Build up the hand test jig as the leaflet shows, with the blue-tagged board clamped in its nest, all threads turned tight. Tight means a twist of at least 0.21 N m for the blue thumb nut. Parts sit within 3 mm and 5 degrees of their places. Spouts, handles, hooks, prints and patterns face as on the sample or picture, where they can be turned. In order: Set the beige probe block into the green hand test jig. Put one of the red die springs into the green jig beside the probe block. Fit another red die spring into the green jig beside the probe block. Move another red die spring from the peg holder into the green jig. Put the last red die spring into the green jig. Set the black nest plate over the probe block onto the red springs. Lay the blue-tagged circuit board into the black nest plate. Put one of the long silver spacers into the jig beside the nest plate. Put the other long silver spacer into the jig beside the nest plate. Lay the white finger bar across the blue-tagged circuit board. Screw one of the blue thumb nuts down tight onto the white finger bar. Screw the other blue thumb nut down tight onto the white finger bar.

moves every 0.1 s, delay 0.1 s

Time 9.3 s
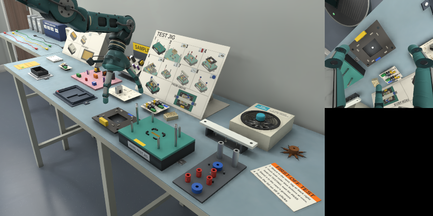C528 R457610497500600500542500591148t500416653i573542653m427542653e423529467

hold
R504499509504496496500t500506500i495497500m505497500
R509497524511489491500t500512500i490494500m510494500
R503495531513480489500t500511500i490494500m510494500
R489493530509472490500t500509500i491495500m509495500
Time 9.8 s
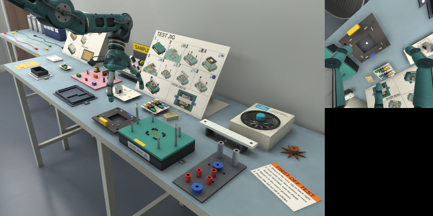C528 R459609503507599510533489594134t500425653i565538653m435538653e421532466

R474494525504467492500t500506500i491495500m509495500
R466495519501466493500t500505500i491495500m509495500
R460496514498467495500t500505500i491495500m509495500
R458496511496468496500t500507500i491495500m509495500
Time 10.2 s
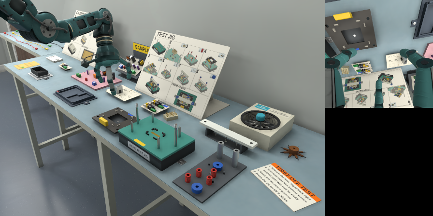C528 R449607513511598519486482597112t500433653i554531653m446531653e408542463

R457496508495468497500t500508500i490494500m510494500
R455496506494469498500t500508500i490494500m510494500
R454496504494471498500t500508500i490494500m510494500
R454496503494472499500t500508500i490494500m510494500
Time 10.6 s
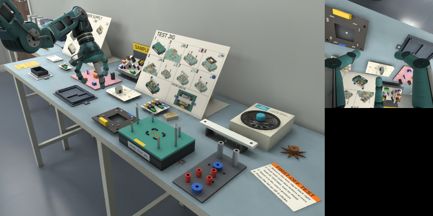C528 R430605516507599516445491583088t500443653i543525653m457525653e395549460

R454497500493473500500t500508500i489494500m511494500
R454497499493473500500t500509500i495497500m505497500
R454497497493474500500t500512500i495497500m505497500
R454497496493475501500t500512500
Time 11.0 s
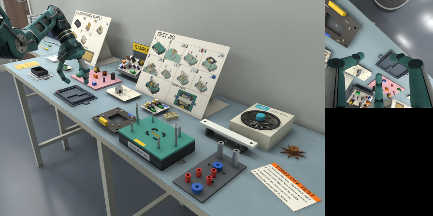C528 R411604516503600508417498556065t500454653i533519653m467519653e385553457

R456497496494474502500t500503499i493496498m507496498
R458498499495473502500t500510497i485491495m515491495
R460498503497472501500t500503499i498499499m502499499
R461498507499471500500i505503501m495503501
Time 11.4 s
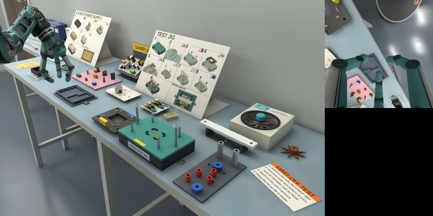C528 R393602515500600501402500522042t500465651i523513650m477513650e378555454

R461498510500470500500t500499501
R462498511500469500500t500499501
R462498511500469501500
R462498510500469501500
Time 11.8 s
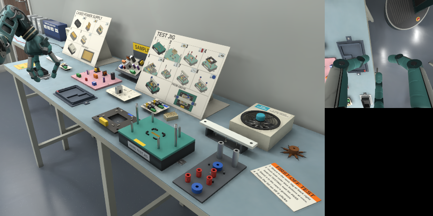C528 R376602520501600500404500474053t500465652i530517652m470517652e370556451

R462498510500470501500
R462498510501470500500
R462498511501469500500
R462498511500469501500
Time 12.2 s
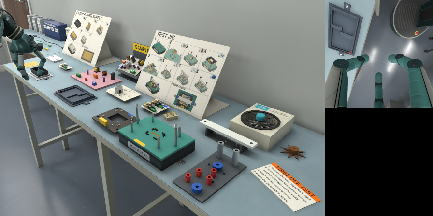C528 R362601523501600500420501440054t500464652i530517652m470517652e367556451

R462498511500469501500
R462498510500470501500
R463498510500470500500
R464498510501471501500
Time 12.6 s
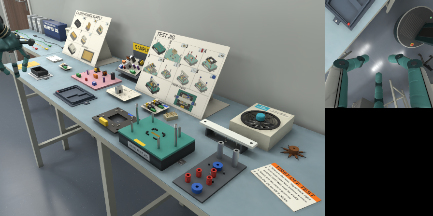C528 R346600528501600499453500412054t500464652i530517652m470517652e363555452

R470498508501476501500
R478499505500483501500
R488499503500490500500
R495499502
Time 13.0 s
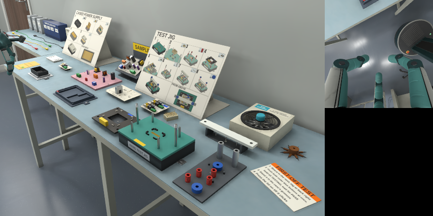C528 R335600531500600500483500402054t500464652i530517652m470517652e359553454

hold
R501500500500500501500
hold
hold
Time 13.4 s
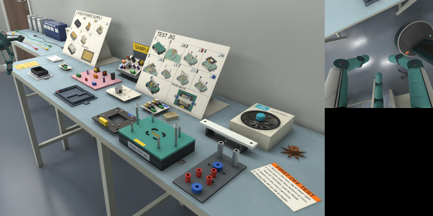C528 R335599531500600500485500401054t500464652i530517652m470517652e359552454

hold
B501500498
B502500492
R500500500 B504500482
B506500472
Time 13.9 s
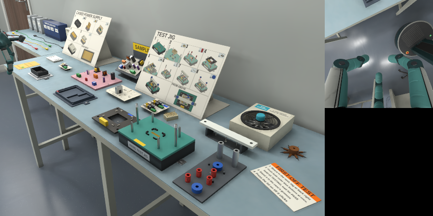C528 R335599531500600500484500401054t500464652i530517652m470517652e360553455

B508500463
R502500501 B509500455
B511499447
B513499440
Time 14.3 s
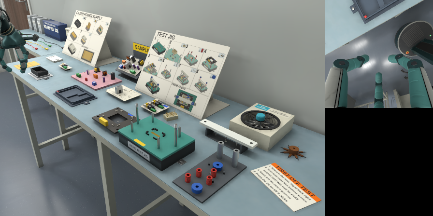C528 R350599537500600500475500403054t500464652i530517652m470517652e366553458

R501500500 B515499434
B515499429
B516499423
B517499419
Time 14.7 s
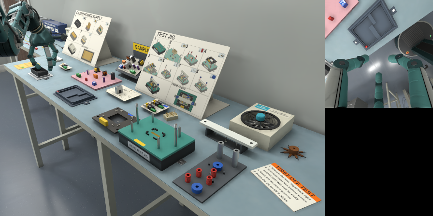C528 R379599543500600500457500410054t500464652i530517652m470517652e381553462

B519498416
R501500499 B519498413
B519498413
B519498413
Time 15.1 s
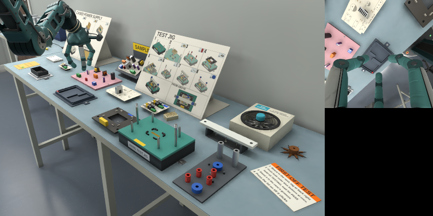C528 R417599542500600500437500422054t500464652i530517652m470517652e400553464

B519498414
B518498415
B517498419
B517498422
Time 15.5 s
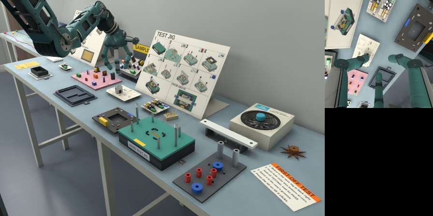C528 R456600532500600500420500440054t500464652i530517652m470517652e420553460

B516499427
B515499432
B513499438
R499499500 B512499444
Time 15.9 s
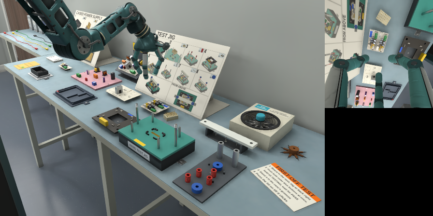C528 R486600516500600500409500458054t500464652i530517652m470517652e435553454

B510499452
R499499501 B509499460
R499500501 B507499469
R499500501 B505499478
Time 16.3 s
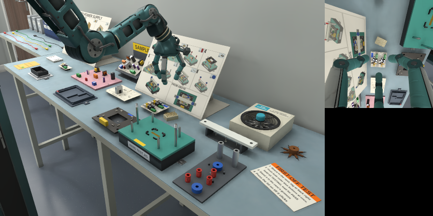C528 R504599502500600500404500472054t500464652i530517652m470517652e445553448

B502499487
R498500501
hold
hold
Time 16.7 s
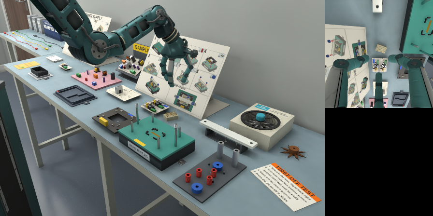C528 R509599498500600500403500476054t500464652i530517652m470517652e448553446

hold
hold
R501507499
R501516498
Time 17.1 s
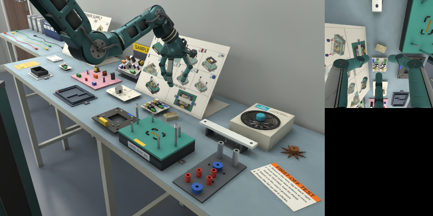C528 R509599498500600500403500476054t500464652i530517652m470517652e447553446

R502527497500501500500
R503534496
R503538496500501500500
R503536496
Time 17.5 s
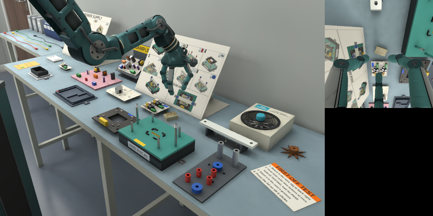C528 R509609497500600500403500477054t500464652i530517652m470517652e447553445

R502528498
R501520499
R500510500
hold
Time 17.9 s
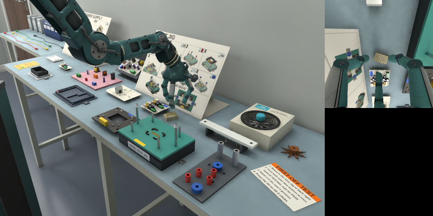C528 R510621496499600500403499477054t500464652i530517652m470517652e448553445

hold
hold
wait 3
R497507501
R494514502
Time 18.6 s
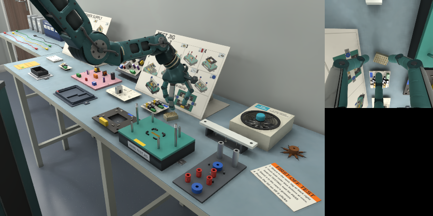C528 R510622496500600500403500477054t500464652i530517652m470517652e448553445

R493522502
R495525502500501500500
R496524501
R498519500
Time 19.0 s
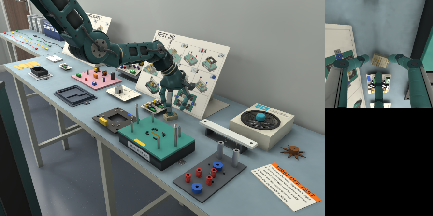C528 R508630497499600500403499478054t500464652i530517652m470517652e448552447

R500511500
hold
hold
hold
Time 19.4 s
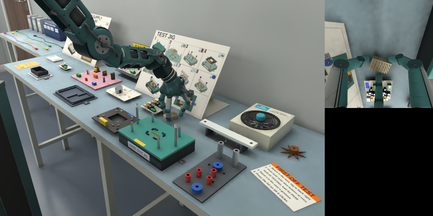C528 R508635497500600500402500478054t500464652i530517652m470517652e450550449

hold
Rt500503500i498499500m502499500
R500501500t500508500i494496500m506496500
Rt500503500i499499500m501499500
Rt500504499i494497499m506497499
Rt500502500i499499500m501499500
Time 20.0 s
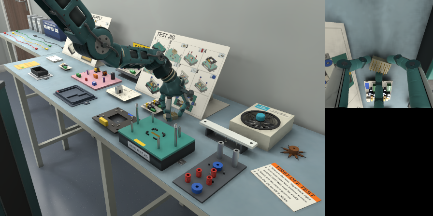C528 R507636497500600500402500478045t500470652i527515652m473515652e450550449

Rt500504500i497498500m503498500
Rt500504501i497498501m499501501
R500498500t500499500
R500490500t500501500i499499500m502499500
R500478499t500506498i493496497m509495497
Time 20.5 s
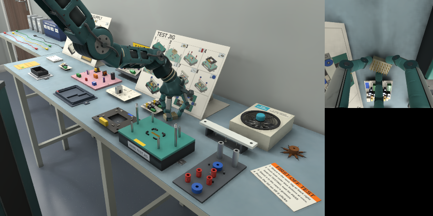C528 R508635497500600500402500478041t500472653i523513653m474515653e449551448

R499464496500502500500t500512496i488493494m515491494
R497454491500506500500t500512495i485491493m517490493
R494454482500513500500i485491493m516491493
R491461473500519500500
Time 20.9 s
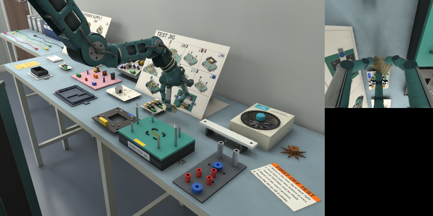C528 R507622495500600500402500481034t500477651i522513652m476514652e446554444

R490475468499523500500
R490486467499524501500
R490493466499525501500
R490495466499525500500
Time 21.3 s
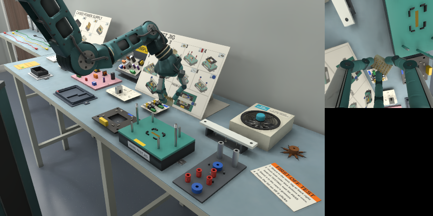C528 R503611484500600500401500511034t500478651i522513652m477514652e440558437

R489496467499524500500
R489495467500524500500
R489495467500524500500
R489495467499524501500
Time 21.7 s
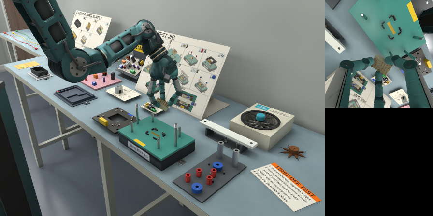C528 R499608470500600501410500544034t500478651i522513652m477514652e436561432

R489496467499524501500
R490498467499524500500
R490503468499523500500t500508497i485492493m516492493
R491508472500521501500i485492493m516492493
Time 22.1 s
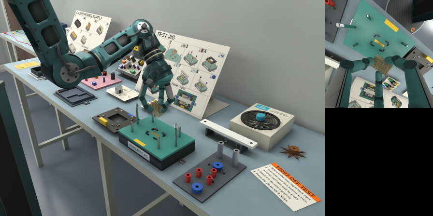C528 R494607457500600500430500572034t500478651i522513652m477514652e433562427

R494515481500514501500i485493493m516492493
R497518491500506500500i485493493m516492493
R499513498499502500500i485493493m516492493
R500505500i485493493m516492493
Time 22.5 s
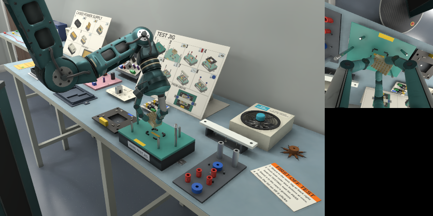C528 R491613448500600500447500585034t500477651i522513652m477514652e430563423

Ri485493493m517492493
Ri485493493m517493492
Ri485493493m517493492
Ri485493493m517493492
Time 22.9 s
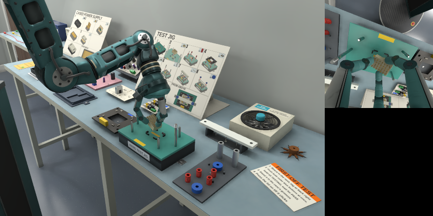C528 R492614448500600500447500585034t500477651i522513652m477513652e430563423

Ri485493493m517493493
Ri485493493m517493493
Ri485493493m517493493
Ri485493493m517493493
R500500500i485493493m517493493
R500503501497499498500i485493493m517493493
R500505501494498495500i485493493m517493493
R500506502492497494500i485494493m517493493
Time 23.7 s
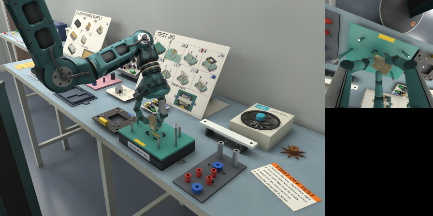C528 R492614448501600498447502585034t500477651i522513652m477513652e430563423

R500506502492497494500i484494493m517493493
R500507502492497494500i484494493m517493493
R500507501491497493500i484494493m517494493
R500507501491497494500i484494493m517494493
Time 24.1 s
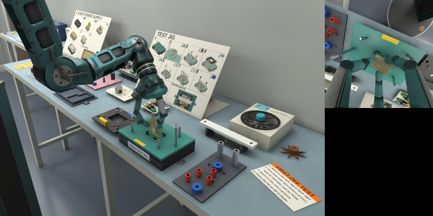C528 R492616449509599487444516581034t500477651i522513652m477513652e429563424

R501507502491497494500i484494493m517494493
R501507502492498495500i484494493m517494493
R500506501493498495500i484494493m517494493
R500503500496499497500i484494493m517494493
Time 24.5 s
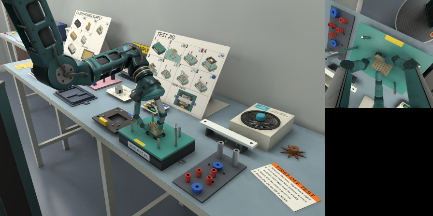C528 R492619449518595475443531576034t500477651i522513652m477513652e429563427

R500501500i484494493m517494493
R500500500500500500500i484494493m517494493
Ri484494493m517494493
Ri484494493m518494493
Ri484494493m518494493
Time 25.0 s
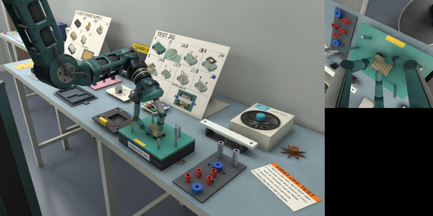C528 R493620449521594472443535574034t500477651i522513652m477513652e429563427

Ri484494493m518494492
Ri484494493m518494492
Ri484494493m518494492
Ri484494493m518494493
Ri484494493m518494493
R499502500i484494493m518494492
R499504500t500507497i484494493m518494492
R499505500i484494493m518494492
R500505500i484494493m518495492
